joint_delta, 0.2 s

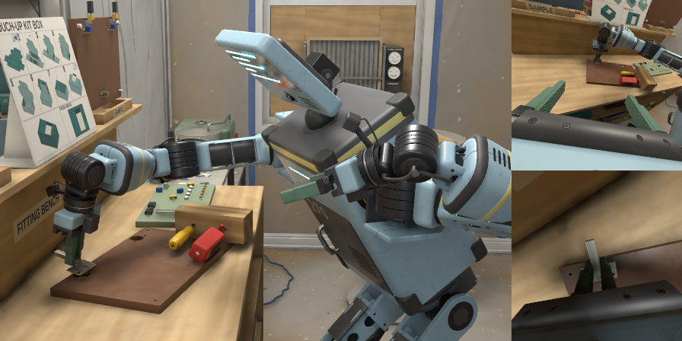R joints 119 4 -75 45 65 -96 78, 696 -98 56, 15 -13 -98, -64 -77 0, 13. L joints 124 120 -59 137 146 -52 -32, 331 331 295, 61 -69 -39, -75 -66 0, 110. Torso joints 326. Base. Camera 790 1328 600, -34 -91 -24, -94 35 0

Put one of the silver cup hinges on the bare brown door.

R499505503527501489519487 B500500500
